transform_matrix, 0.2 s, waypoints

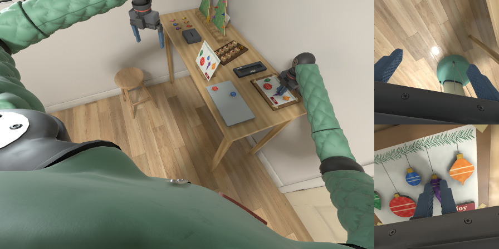R 898 -251 30, 0 0 -100, -75 -66 0, 13. L 676 433 309, 0 0 -100, 0 -100 0, 110. Base. Head 22 60. Camera 125 29 721, 46 19 -87, 38 -93 0
right matrix: 0.661 -0.750 0.004 0.898 -0.750 -0.661 -0.002 -0.251 0.004 -0.001 -1.000 0.030; gripper: 0.013
left matrix: 1.000 -0.001 -0.001 0.676 -0.001 -1.000 -0.002 0.433 -0.001 0.002 -1.000 0.309; gripper: 0.110
base: 0.000 0.000 0.000
head: 0.386 1.046

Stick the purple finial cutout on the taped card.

right matrix: 0.661 -0.750 0.000 0.897 -0.750 -0.661 -0.001 -0.250 0.001 0.000 -1.000 0.024
left matrix: 1.000 0.000 -0.002 0.676 0.000 -1.000 -0.001 0.433 -0.002 0.001 -1.000 0.308
head: 0.384 1.045
